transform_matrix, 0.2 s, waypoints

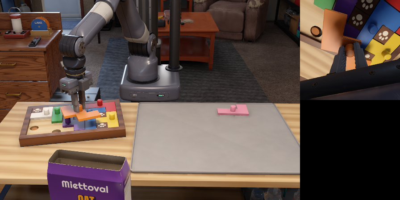R 561 -197 959, 0 1 -100, -84 54 1, 19. Base. Camera 1693 95 1548, -90 -3 -44, -3 100 -1
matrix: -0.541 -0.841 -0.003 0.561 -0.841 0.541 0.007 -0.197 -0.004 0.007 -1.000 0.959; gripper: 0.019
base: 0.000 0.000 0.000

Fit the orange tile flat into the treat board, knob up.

matrix: -0.704 -0.710 -0.003 0.564 -0.710 0.704 -0.001 -0.254 0.003 0.002 -1.000 0.956; gripper: 0.000
